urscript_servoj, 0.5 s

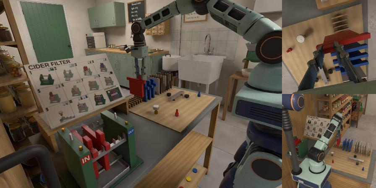R joints 12 54 33 64 -29 69 -73, 663 46 227, 1 0 -100, 100 3 1, 31. Torso joints 445. Base. Camera -2 723 486, 65 -66 -38, -72 -69 -4
servoj([0.2169, 0.9502, 0.5740, 1.1186, -0.4977, 1.1968, -1.2671])
rq_move(198)
set_torso([0.445])
set_base([0.000, 0.000, 0.0000])

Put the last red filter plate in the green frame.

servoj([0.1787, 0.6356, 0.6437, 1.4735, -0.4009, 1.1614, -1.0602])
rq_move(255)
